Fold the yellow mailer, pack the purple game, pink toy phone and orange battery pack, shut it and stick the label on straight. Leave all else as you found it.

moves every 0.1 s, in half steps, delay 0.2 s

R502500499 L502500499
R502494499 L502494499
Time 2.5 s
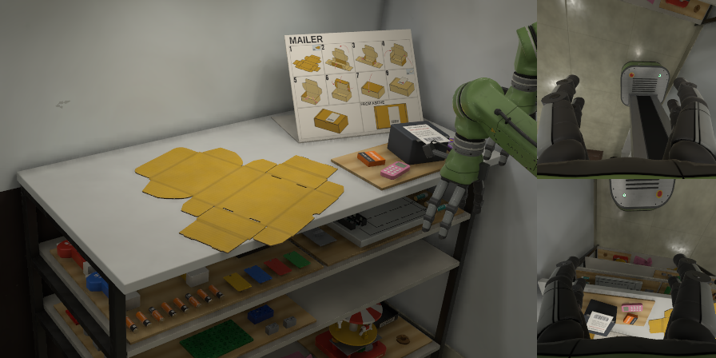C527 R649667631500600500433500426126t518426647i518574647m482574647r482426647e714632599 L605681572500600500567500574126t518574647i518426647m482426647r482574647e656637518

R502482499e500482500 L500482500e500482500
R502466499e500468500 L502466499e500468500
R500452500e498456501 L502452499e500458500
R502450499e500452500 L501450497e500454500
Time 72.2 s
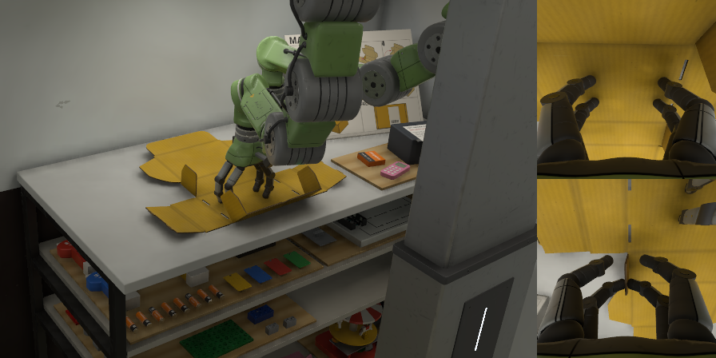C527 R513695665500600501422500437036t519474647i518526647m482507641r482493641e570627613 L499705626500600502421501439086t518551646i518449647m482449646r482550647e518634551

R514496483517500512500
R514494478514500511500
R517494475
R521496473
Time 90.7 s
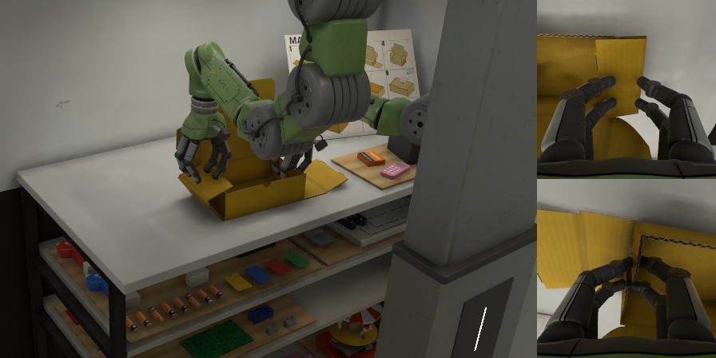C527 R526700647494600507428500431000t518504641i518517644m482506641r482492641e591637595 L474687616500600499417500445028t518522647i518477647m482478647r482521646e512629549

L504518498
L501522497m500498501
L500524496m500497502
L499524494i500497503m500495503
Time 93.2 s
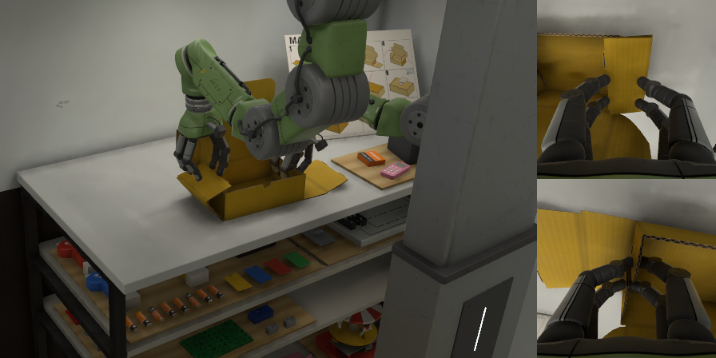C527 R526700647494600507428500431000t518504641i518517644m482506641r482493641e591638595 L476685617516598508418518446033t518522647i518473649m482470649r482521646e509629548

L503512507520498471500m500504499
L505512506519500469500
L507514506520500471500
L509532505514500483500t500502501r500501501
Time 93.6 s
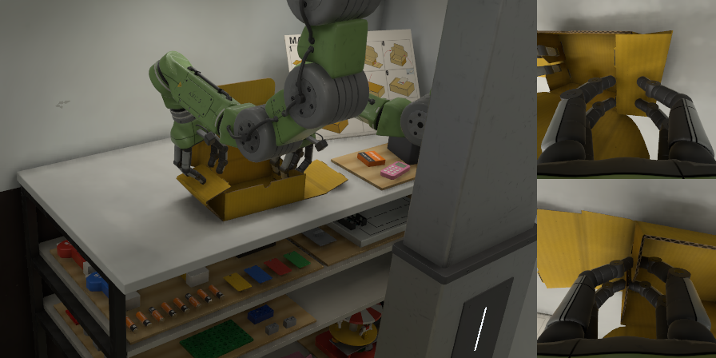C527 R526700647494600507428500431000t518504641i518517644m482506641r482493641e591637594 L477687619535591521424541449028t518521646i518477647m482477646r482521646e505629547

L513550505502500495500
L517558503491500509500t500509504r500507503
L521562503482500519500t500515506r500513506
L527566505479500525500t500522509r500520508
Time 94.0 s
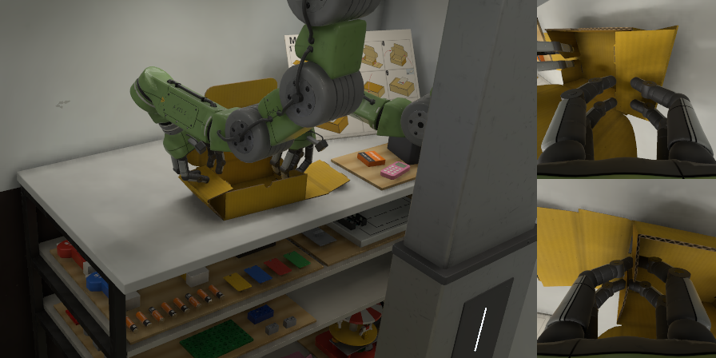C527 R527700646494600507428501431000t518504641i518517644m482506641r482492641e590637595 L476689620542586528428550452015t519509640i518478647m482478647r482510641e503630548

R499504507 L499504507499500498500t500525510i500502500m500501500r500523509
L496506506504500489500t499528511m500501501r500525509
Lt500525508r500522507
R497504499500500500500 Lr500513503
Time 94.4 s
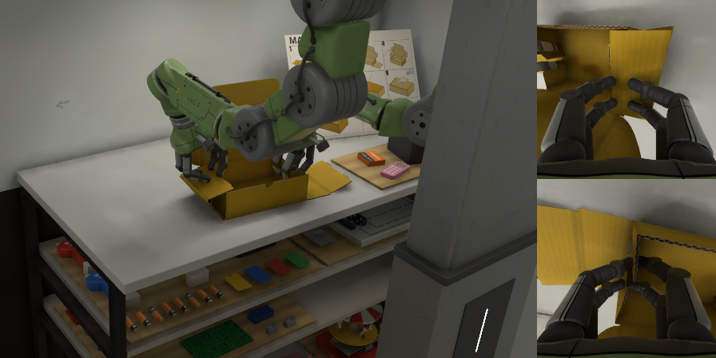C527 R527700647494600507428501431000t518504641i518517644m482506641r482492641e590638595 L476688621535591524424543450028t519523647i518479646m482479646r482523647e504629549

L505504497501500502500t500505501r500505501
Lt500498499r500499499
Lt500484496i500507498m500507498r500483496
Lt500476493i500515495m500515495r500474492
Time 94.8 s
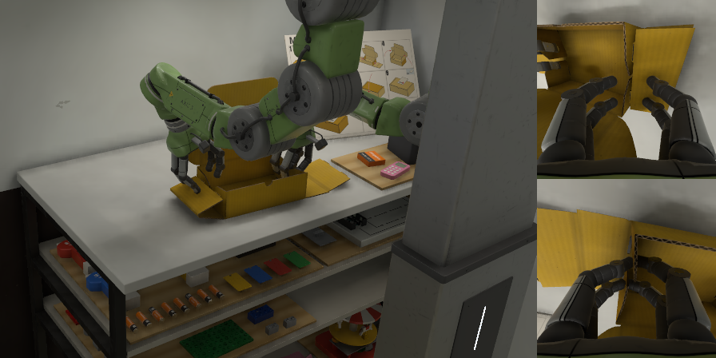C527 R526700648494600507427500431000t518504641i518517644m482506641r482492641e591637595 L476691622535591523424542450041t518536650i518479646m482479647r482534650e504630549

Lt500474491i500522491m500523490r500468488
Lt500499500i500494502m500494502r500501500
Lt500509504r500511504
Lt500513505
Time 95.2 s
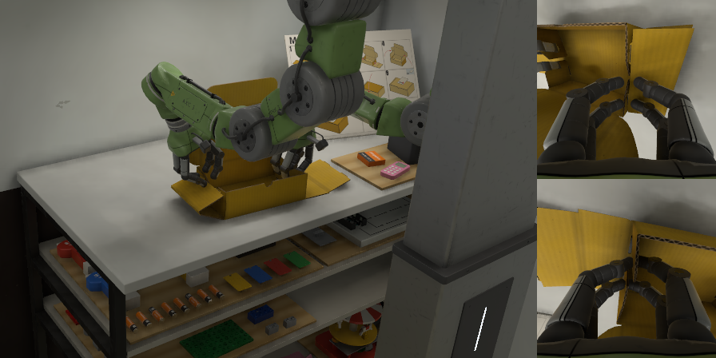C527 R527700647494600507428500431000t518504641i518517644m482506641r482492641e591637595 L476690622535591523424542450000t518510642i518495640m482495641r482507641e504630549

Lt500508503
Lt500506502
Lt500504500
Lm500499500
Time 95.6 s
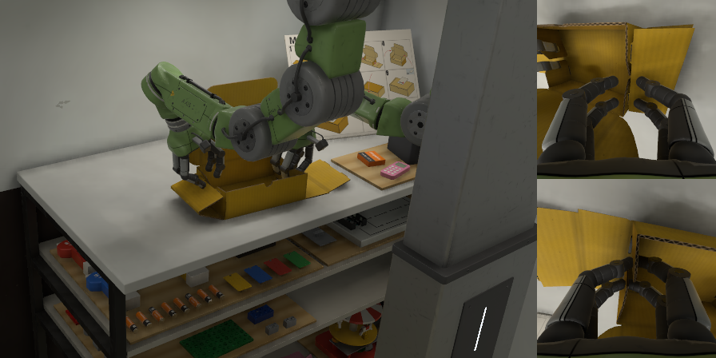C527 R527700647494600507427500431000t518504641i518517644m482506641r482492641e591637595 L476690622535591523424542450027t518523648i518480646m482480647r482520646e504630549

Li500499500r500501500
L496486491503500497500i500498500m500498500r500502500
L489462481506502493500
L482448475508504490500t500499500m500499500
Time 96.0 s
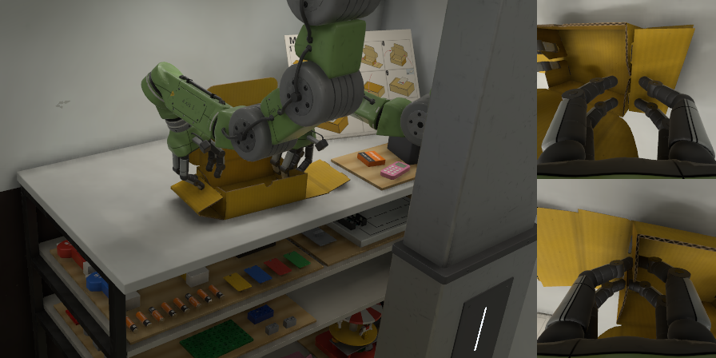C527 R527700647494600507427500431000t518504641i518517644m482506641r482492641e591637595 L476690622535591523424542450029t518525647i518479646m482479647r482521646e504630548

L477444478511502486500t500498500
L471452476511502482500t500497500
L463460473513502476500
L456474472514500474500
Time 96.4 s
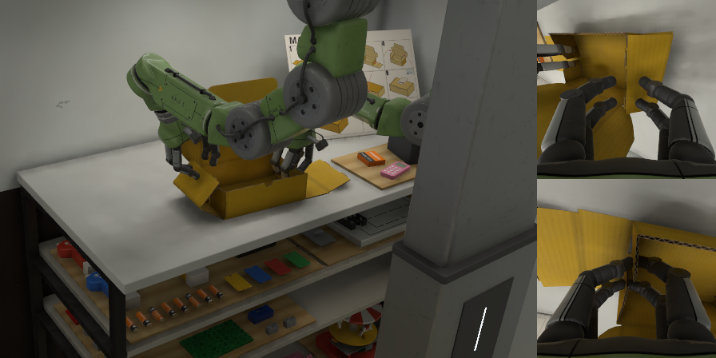C527 R527700647494600507427500431000t518504641i518517644m482506641r482492641e591637595 L471678616545584530428554456029t518523647i518478646m482478647r482522646e501627546

L452490472515500475500
L463498477511500482500
hold
hold
